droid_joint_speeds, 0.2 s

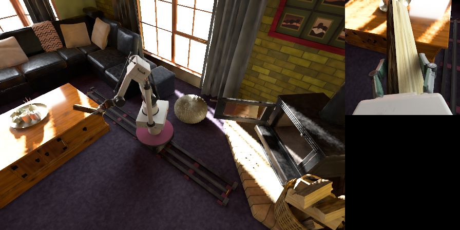R joints -37 11 147 -43 54 -122, 555 223 283, 80 -9 -59, -11 -99 0, 83. Torso joints 9. Base. Camera -406 1446 1602, 9 -70 -71, -99 -14 1

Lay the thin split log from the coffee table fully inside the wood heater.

[-0.32, -0.48, -0.04, 0.04, -0.05, -0.07, 0.41, 0.000, 0.000, 0.000, 0.00]
